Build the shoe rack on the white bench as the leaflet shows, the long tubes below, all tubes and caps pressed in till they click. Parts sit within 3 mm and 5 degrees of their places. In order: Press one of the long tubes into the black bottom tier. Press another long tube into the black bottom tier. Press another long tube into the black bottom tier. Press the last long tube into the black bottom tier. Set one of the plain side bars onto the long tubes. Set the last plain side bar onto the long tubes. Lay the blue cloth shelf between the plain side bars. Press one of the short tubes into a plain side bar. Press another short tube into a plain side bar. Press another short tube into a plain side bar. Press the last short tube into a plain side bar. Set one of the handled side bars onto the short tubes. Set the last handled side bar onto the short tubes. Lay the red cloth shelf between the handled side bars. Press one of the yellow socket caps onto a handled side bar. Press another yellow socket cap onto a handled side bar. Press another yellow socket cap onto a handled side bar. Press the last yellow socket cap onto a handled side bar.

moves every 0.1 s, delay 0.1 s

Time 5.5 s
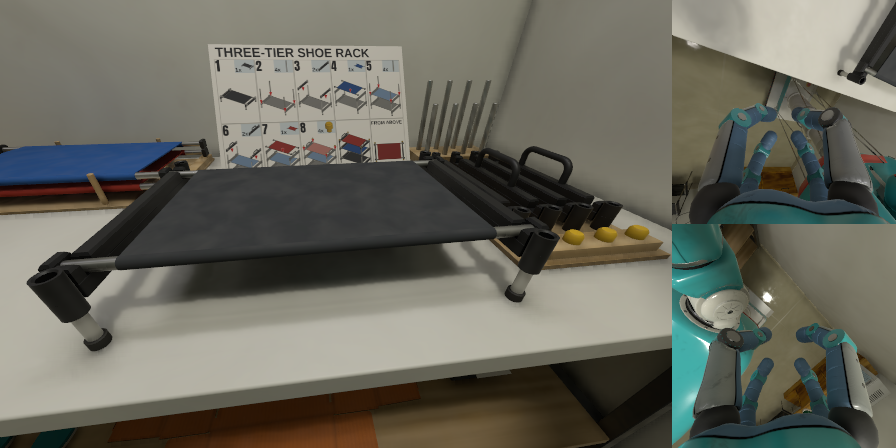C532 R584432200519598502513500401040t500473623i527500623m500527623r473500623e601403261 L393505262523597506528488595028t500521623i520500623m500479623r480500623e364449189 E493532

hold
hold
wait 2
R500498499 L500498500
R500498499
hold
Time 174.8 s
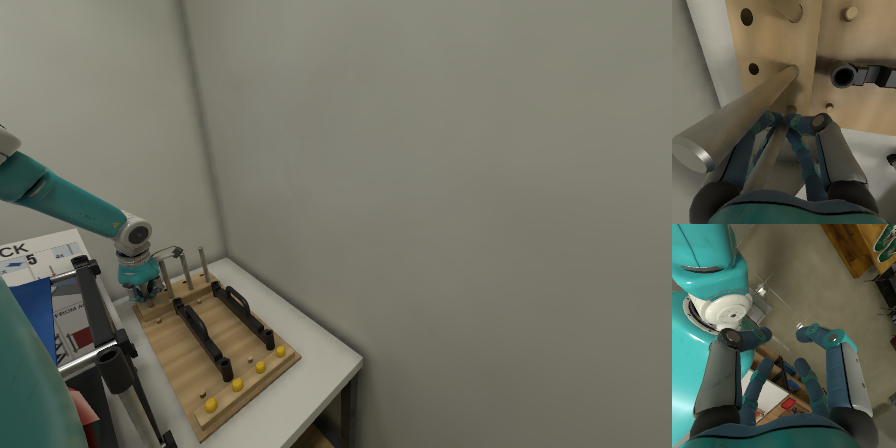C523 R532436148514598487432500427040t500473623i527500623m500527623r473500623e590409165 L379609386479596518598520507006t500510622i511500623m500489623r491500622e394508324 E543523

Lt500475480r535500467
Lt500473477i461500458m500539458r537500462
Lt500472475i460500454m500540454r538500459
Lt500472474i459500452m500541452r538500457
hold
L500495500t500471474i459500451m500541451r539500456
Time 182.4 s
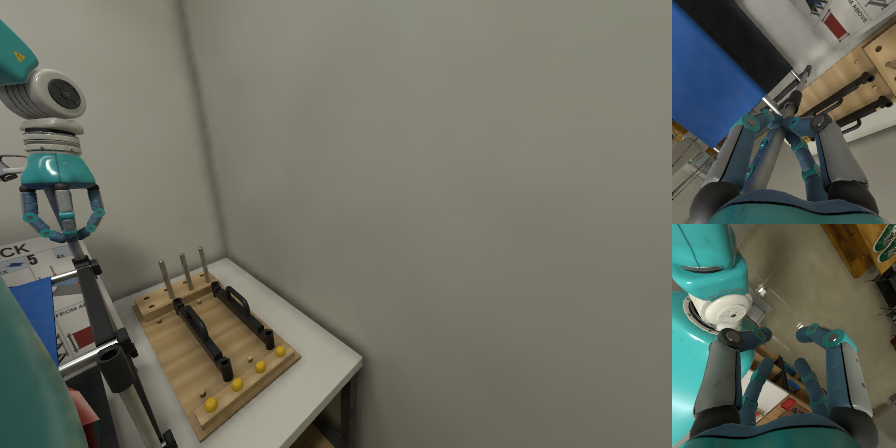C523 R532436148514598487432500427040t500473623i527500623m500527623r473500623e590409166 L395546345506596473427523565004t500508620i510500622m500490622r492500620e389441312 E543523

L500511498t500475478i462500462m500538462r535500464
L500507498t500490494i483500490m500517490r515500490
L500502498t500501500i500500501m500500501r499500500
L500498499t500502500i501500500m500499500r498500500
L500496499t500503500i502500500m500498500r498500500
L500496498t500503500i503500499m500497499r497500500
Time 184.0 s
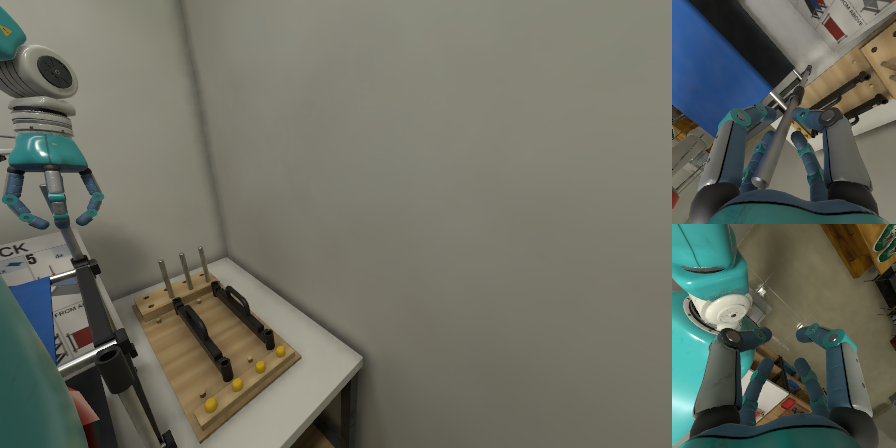C523 R532435148514598487432500427040t500473623i527500623m500527623r473500623e590409165 L395538344505596474427522565027t500520623i520500623m500480623r479500623e390435307 E543523

L500458502500501500500e502485482
L499472507501502501500
L498490518502506501500
L496507532504510502500
L495519541505513502500
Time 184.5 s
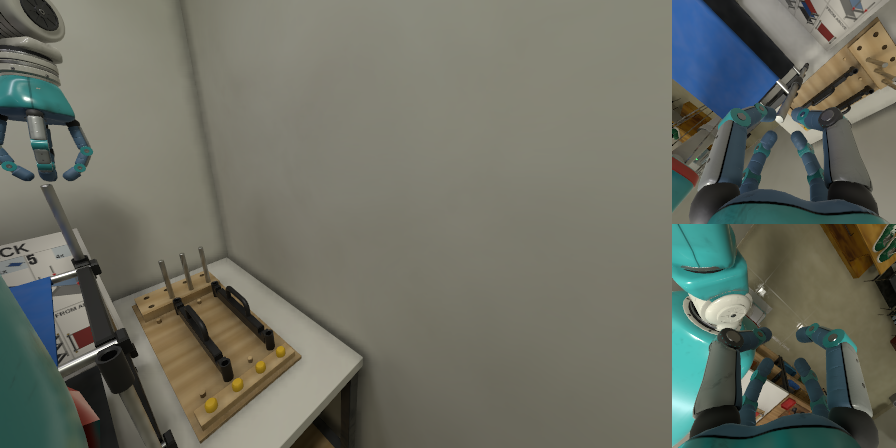C523 R532436148514598487432500427040t500473623i527500623m500527623r473500623e590409165 L394522350502597476431519570027t500520623i520500623m500480623r479500623e391432304 E543523

L494523542505513502500
L495523538506512502500
L496519530505510502500
L497512520504507501500
L499505509
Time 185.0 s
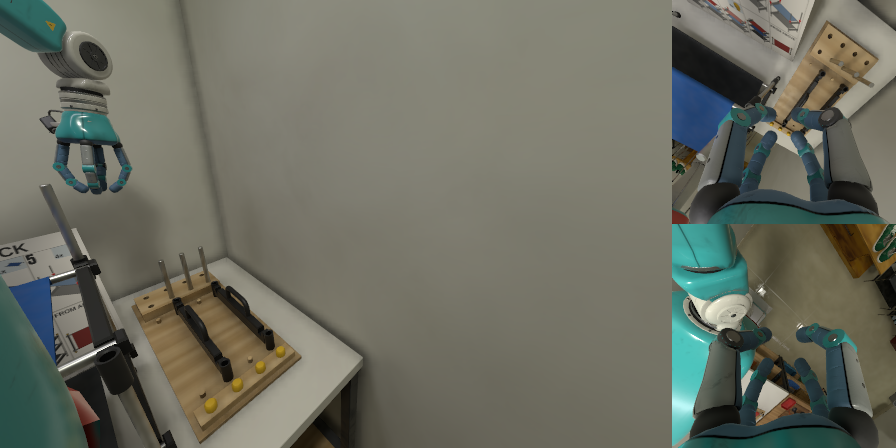C523 R532436148514598487432500427040t500473623i527500623m500527623r473500623e590409165 L392534370495599485447510584027t500520623i520500623m500480623r479500623e389446315 E543523

L500500502501501500500
hold
hold
B504500500
B514500500
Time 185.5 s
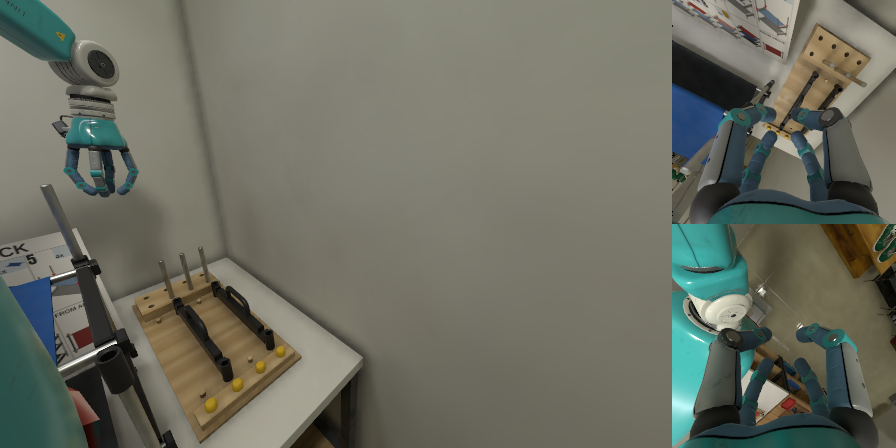C523 R532436148514598487432500427040t500473623i527500623m500527623r473500623e590409165 L392534371495599487449509586027t500520623i520500623m500480623r479500623e389446316 E543523

L501500501 B528500500
B541500500
B550500501
B553500501
B551500501
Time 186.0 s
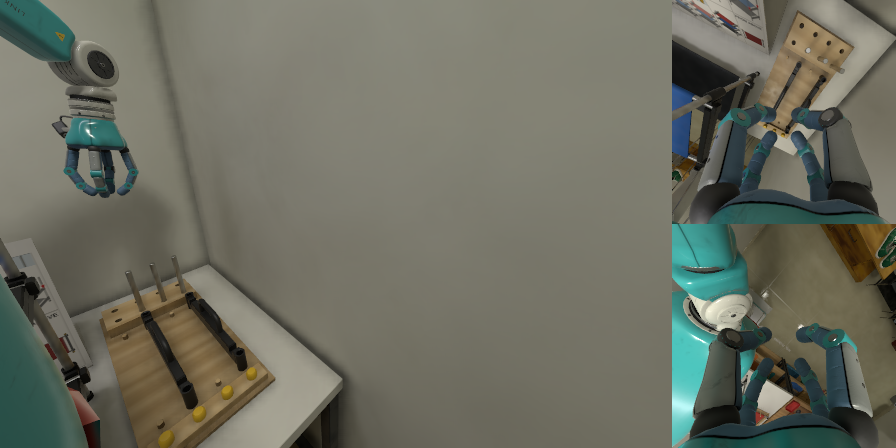C523 R532436148514598487432500427040t500473623i527500623m500527623r473500623e588409163 L391535371494599487449509586027t500520623i520500623m500480623r479500623e387446313 E543523

B544500501
B531500501
B516500501
hold
hold
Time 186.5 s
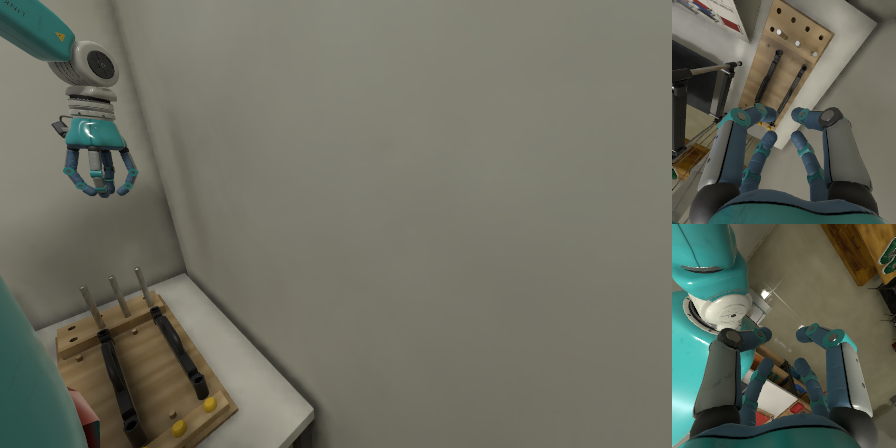C523 R532435148514598486432500427040t500473623i527500623m500527623r473500623e590409165 L391535371494599486449509586027t500520623i520500623m500480623r479500623e389446315 E543523

hold
hold
hold
hold
hold
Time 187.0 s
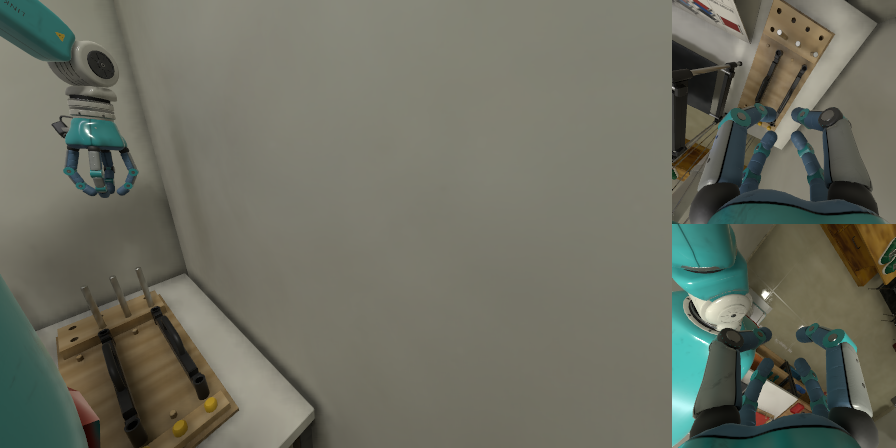C523 R532436148514598487432500427040t500473623i527500623m500527623r473500623e590409165 L391535371494599486449509586027t500520623i520500623m500480623r479500623e389446315 E543523

hold
hold
L497510502501503501500
L492522504502507501500
L486535505504511502500
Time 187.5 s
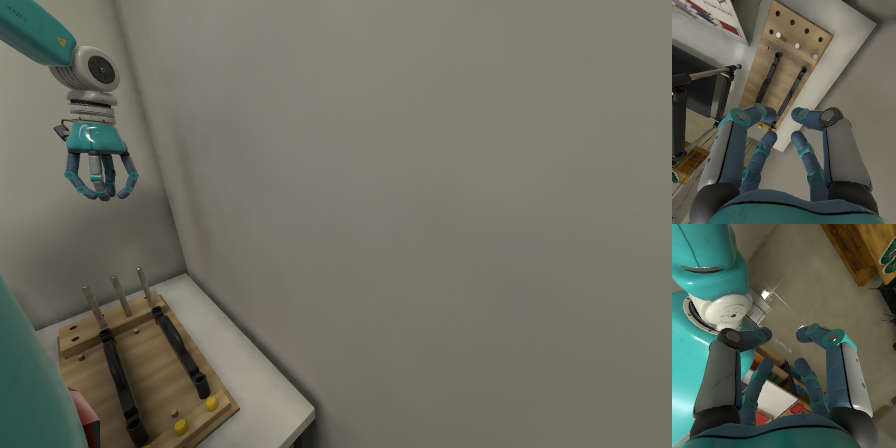C523 R532436148514598487432500427040t500473623i527500623m500527623r473500623e590409165 L390538372493599488452508587027t500520623i520500623m500480623r479500623e389447316 E543523

L482544506506514502500
L480548506506515502500
L478546506506515503500
L475545505506515502500
L473543503506514502500
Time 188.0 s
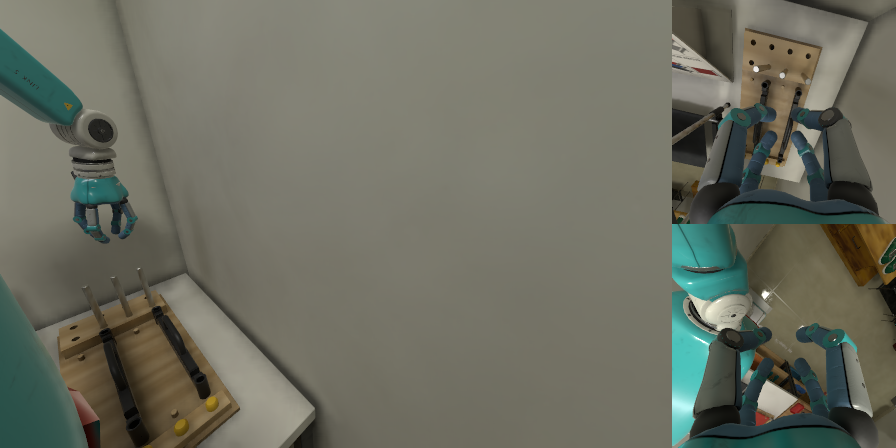C523 R532436148514598487432500427040t500473623i527500623m500527623r473500623e590409165 L380562376487599500476497597027t500520623i520500623m500480623r479500623e389459322 E543523

L477540501506513501500
L484534500505511501500
L491525500504507501500
L497517500502503500500
L500509500501501500500
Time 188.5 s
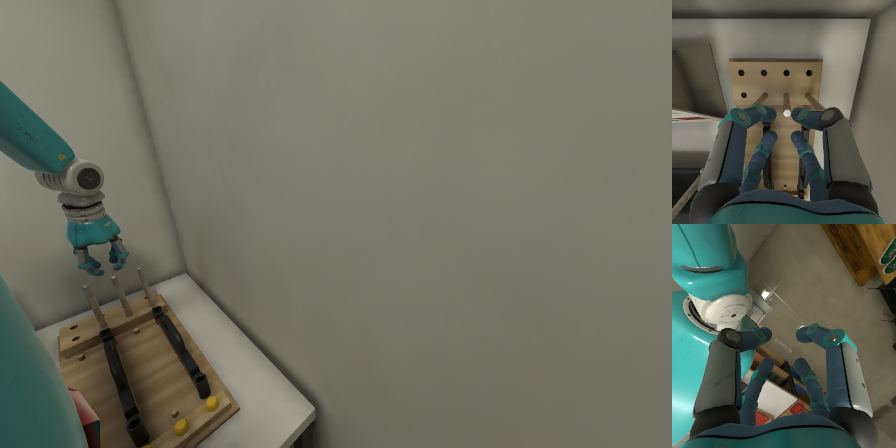C523 R532436148514598487432500427040t500473623i527500623m500527623r473500623e591409165 L371581377487599511495488599027t500520623i520500623m500480623r479500623e387473324 E543523

hold
hold
hold
hold
L501505501
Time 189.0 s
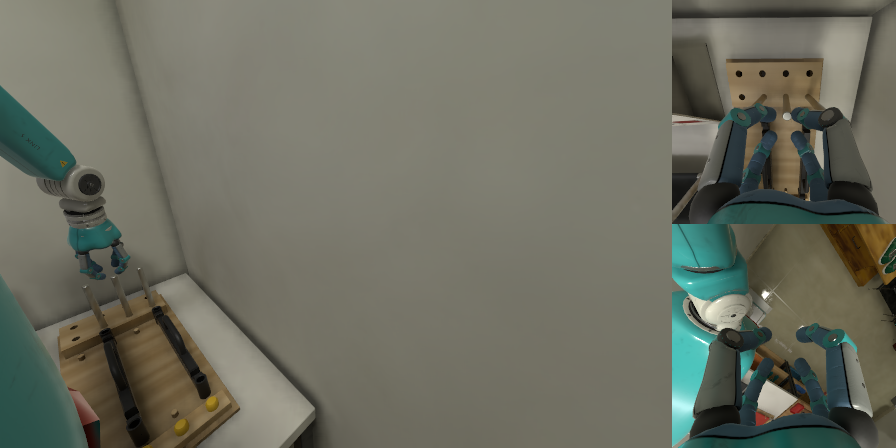C523 R532436148514598487432500427040t500473623i527500623m500527623r473500623e590409165 L371583377487598512496487599027t500520623i520500623m500480623r479500623e387475325 E543523

L501512502
L501523502
L500531502
L500536501
L499536499500500500500
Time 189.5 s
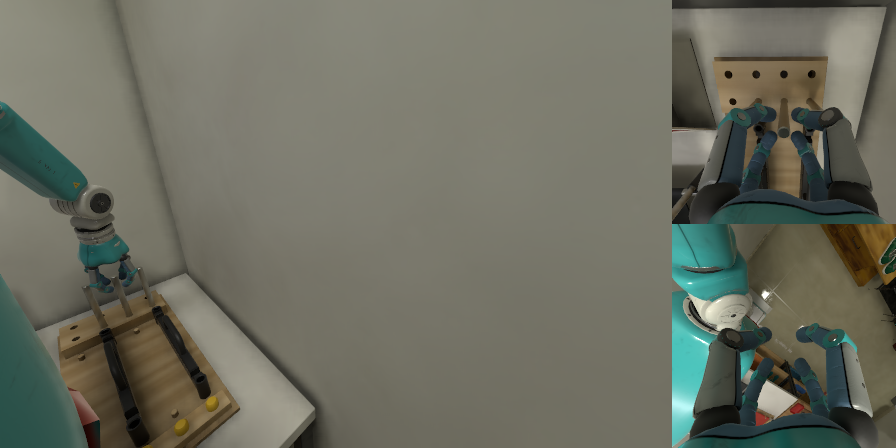C523 R532436148514598487432500427040t500473623i527500623m500527623r473500623e590409165 L371597378487598512496488599027t500520623i520500623m500480623r479500623e389489326 E543523

L499531499
L500524499500500500500
L500515500
L500509500
hold
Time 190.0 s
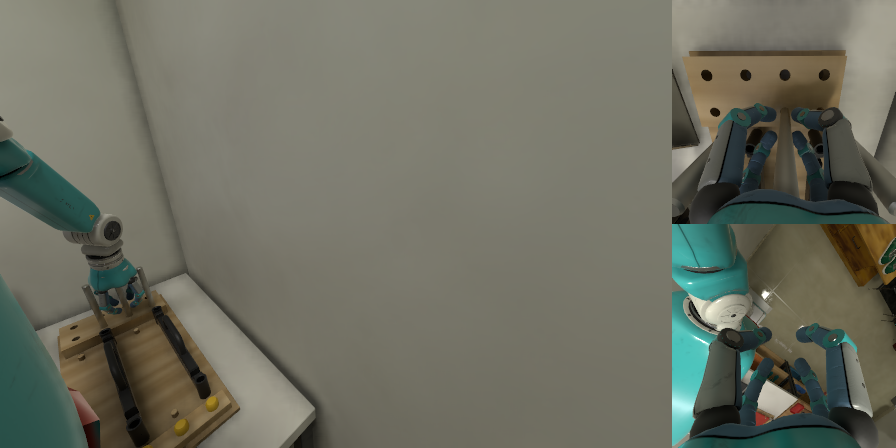C523 R532436148514598487432500427040t500473623i527500623m500527623r473500623e590409165 L371608378487599511496488599027t500520623i520500623m500480623r479500623e392501325 E543523

hold
hold
hold
Lt500495500i496500500m500505500r505500500
hold
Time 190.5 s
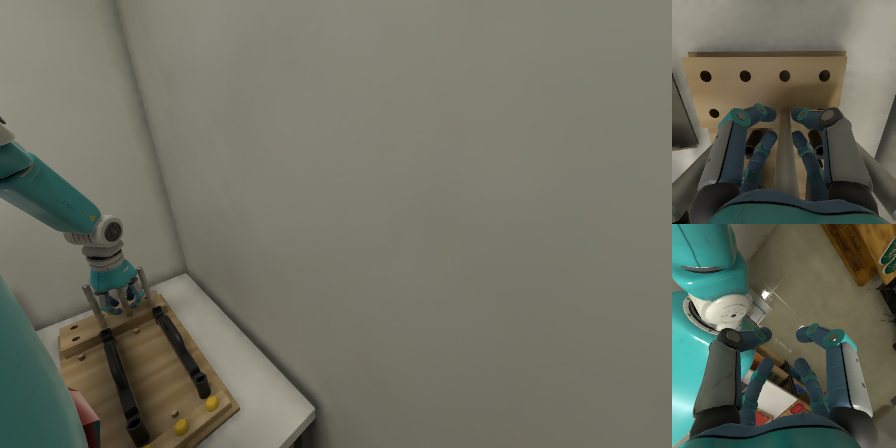C523 R532436148514598487432500427040t500473623i527500623m500527623r473500623e590409165 L371609378487598512496488599027t500520623i520500623m500480623r479500623e392502325 E543523

Lt500495500i495500500m500505500r505500500
Lt500495500i495500500m500505500r505500500
Lt500495500i495500500m500505500r505500500
Lt500499500i495500500m500506500r505500500
Li495500500m500505500r505500500
